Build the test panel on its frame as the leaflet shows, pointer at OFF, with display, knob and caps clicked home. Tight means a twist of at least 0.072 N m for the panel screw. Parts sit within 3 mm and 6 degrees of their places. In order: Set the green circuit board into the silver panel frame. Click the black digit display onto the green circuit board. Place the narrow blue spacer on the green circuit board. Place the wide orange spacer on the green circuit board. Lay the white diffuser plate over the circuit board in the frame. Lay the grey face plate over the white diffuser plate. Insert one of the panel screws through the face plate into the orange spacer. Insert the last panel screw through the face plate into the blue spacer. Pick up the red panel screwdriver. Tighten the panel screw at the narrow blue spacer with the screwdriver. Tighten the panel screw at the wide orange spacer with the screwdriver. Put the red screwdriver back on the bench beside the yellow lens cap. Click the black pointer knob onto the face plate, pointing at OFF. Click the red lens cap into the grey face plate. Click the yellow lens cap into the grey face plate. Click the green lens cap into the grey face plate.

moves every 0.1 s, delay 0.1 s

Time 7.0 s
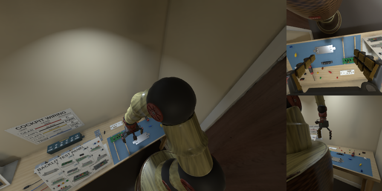C545 R479701330500600500407500464132e516543286

R456534519500535500500
R450539521500540501460
R450539521501542501460
R450538521501542502460
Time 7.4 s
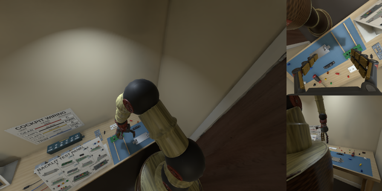C545 R462715337501600499401502513113e500553299

R450538520501542502465
R449539521501542502500
R450539521501541501500
R456536519502536501500
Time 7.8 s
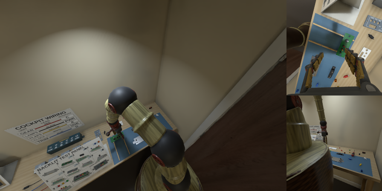C545 R441731346501600499425502566077e483569310

R465531515502530502500
R479524508501518502500
R492517504501508502500
R500509501
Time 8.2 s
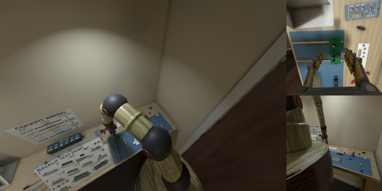C545 R430744350501600499452501588074e472584315

hold
hold
hold
hold
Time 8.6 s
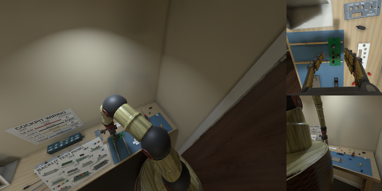C545 R429745351500600500452500588074e471586316

R500506500
R499514500
R499521499
R499521500
